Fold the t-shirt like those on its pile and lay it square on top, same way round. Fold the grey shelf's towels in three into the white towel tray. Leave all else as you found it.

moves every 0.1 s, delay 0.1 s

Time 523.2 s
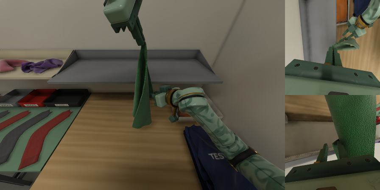C540 R515577345455549575414500448029e590596279 L501518338532582548479555420003e419493286 E500540

hold
hold
hold
hold
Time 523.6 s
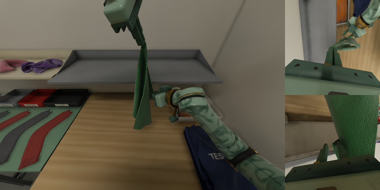C540 R515577345455549575414500448029e590596279 L501518338532582548479555420003e419493286 E500540

hold
hold
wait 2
R500500500500495501500
R501500500500490501500
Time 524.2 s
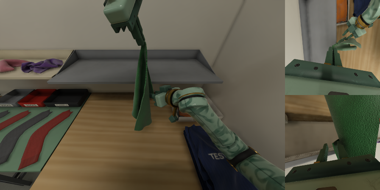C540 R515577345454549574415500448029e590596279 L501518338532582548479555420003e419493286 E500540

R501500501501486500500
R500499502501483500500
R497500504501482501500
R495500505501482502500
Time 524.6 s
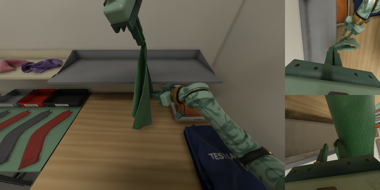C540 R515577346441548565426500433029e597593279 L501518338532582548479556420003e419493286 E500540

R494499505501486502500
R495499504501490501500
R496500501
hold
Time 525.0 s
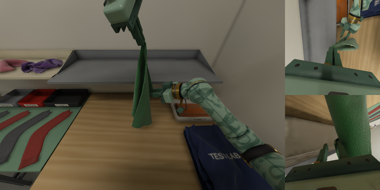C540 R513577348427546551443500418029e599590280 L501518338532582548479555420003e419493286 E500540

hold
hold
R500499500
hold
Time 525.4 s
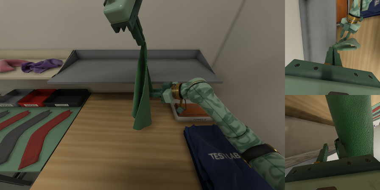C540 R512578348427546551443500418029e599590280 L501518338532582548479555420003e419493286 E500540

hold
hold
hold
hold
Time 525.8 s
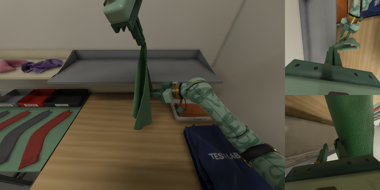C540 R512577348427546551443500418029e599590280 L501518338532582548479555420003e419493286 E500540

hold
hold
hold
hold
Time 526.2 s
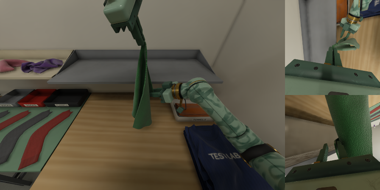C540 R512577348427546551443500418029e599590280 L501518338532582548479555420003e419493286 E500540

hold
hold
hold
hold
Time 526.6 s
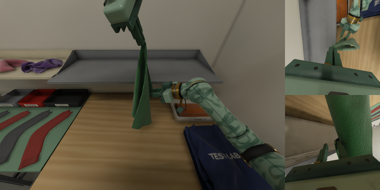C540 R512577348427546551443500418029e599590280 L501518338532582548479555420003e419493286 E500540

hold
hold
hold
hold
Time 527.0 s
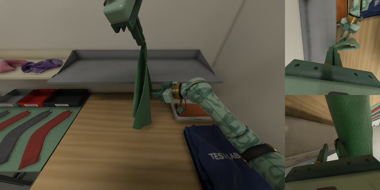C540 R512577348427546551443500418029e599590280 L501518338532582548479555420003e419493286 E500540

hold
hold
hold
hold
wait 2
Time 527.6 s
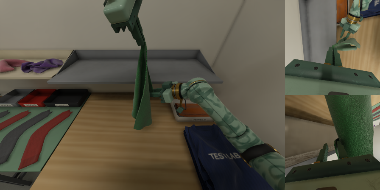C540 R512577348427546551443500418029e599590280 L501518338532582548479555420003e419493286 E500540

hold
R500500499500500500470
hold
hold
hold
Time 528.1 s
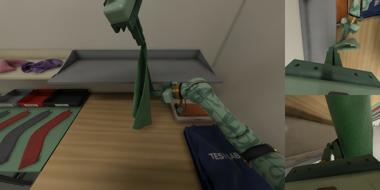C540 R512578348427546551443500418003e599590280 L501518338532582548479555420003e419493286 E500540

hold
hold
hold
hold
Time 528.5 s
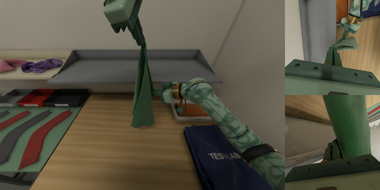C540 R512578348427546551443500418003e599590280 L501518338532582548479555420003e419493286 E500540

hold
hold
hold
hold
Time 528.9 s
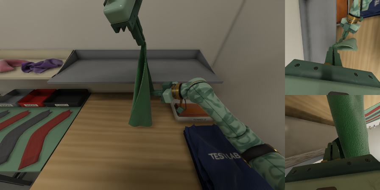C540 R512578348427546551443500418003e599590280 L501518338532582548479555420003e419493286 E500540

hold
hold
hold
hold
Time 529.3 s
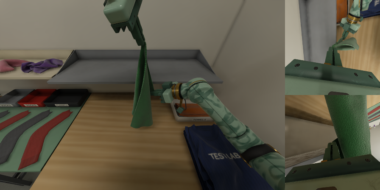C540 R512578348427546551443500418003e599590280 L501518338532582548479555420003e419493286 E500540

hold
hold
hold
hold
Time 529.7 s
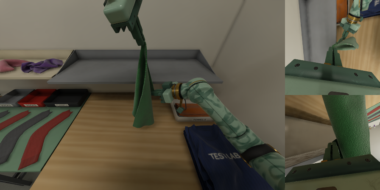C540 R512578348427546551443500418003e599590280 L501518338532582548479555420003e419493286 E500540

hold
hold
hold
hold
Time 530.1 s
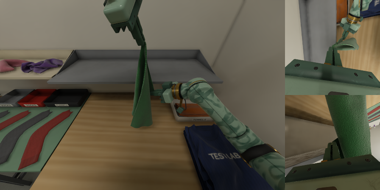C540 R512578348427546551443500418003e599590280 L501518338532582548479555420003e419493286 E500540

hold
hold
hold
hold
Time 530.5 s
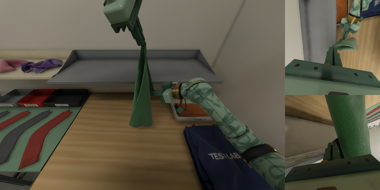C540 R512578348427546551443500418003e599590280 L501518338532582548479555420003e419493286 E500540

hold
hold
hold
hold
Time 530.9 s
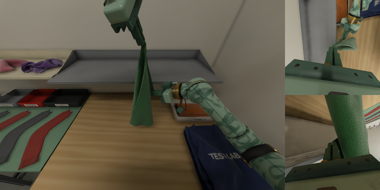C540 R512578348427546551443500418003e599590280 L501518338532582548479555420003e419493286 E500540

hold
hold
hold
hold
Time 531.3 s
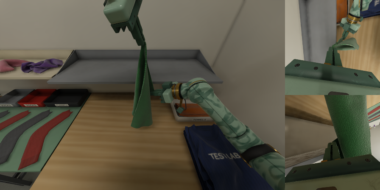C540 R512578348427546551443500418003e599590280 L501518338532582548479555420003e419493286 E500540

hold
hold
hold
hold
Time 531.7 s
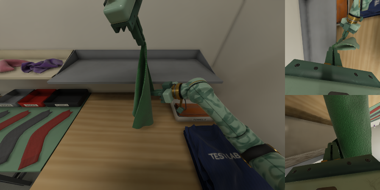C540 R512578348427546551443500418003e599590280 L501518338532582548479555420003e419493286 E500540

hold
hold
hold
hold
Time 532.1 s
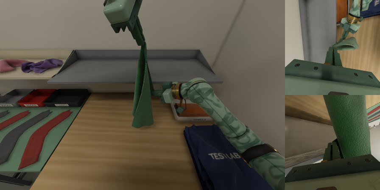C540 R512578348427546551443500418003e599590280 L501518338532582548479555420003e419493286 E500540

hold
hold
hold
hold
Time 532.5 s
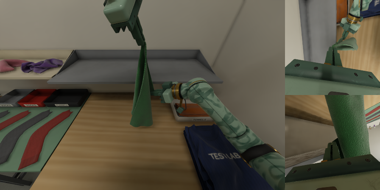C540 R512578348427546551443500418003e599590280 L501518338532582548479555420003e419493286 E500540

hold
hold
R503498499500499499500 L498500499501503502500
R506497497499499497500 L496501499502507505500
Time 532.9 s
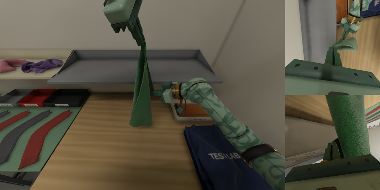C540 R512578348427546551443500418003e599590280 L501518338532582548479555420003e419493286 E500540

R509496496499499496500 L495502499503511507500
R510495495499498495500 L493502499504513508500
R511494496498498495500 L493502499504514508500
R510494496498498495500 L493502499504515509500
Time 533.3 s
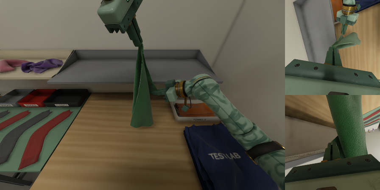C540 R516576347429551549445502417003e603587281 L498519337531583547460556428003e417495287 E500540

R510494496498498494500 L492502499505515509500
R510494495499498494500 L492502499505514509500
R509494495499499494500 L492502499504514509500
R508494496498499495500 L493502499504515509500
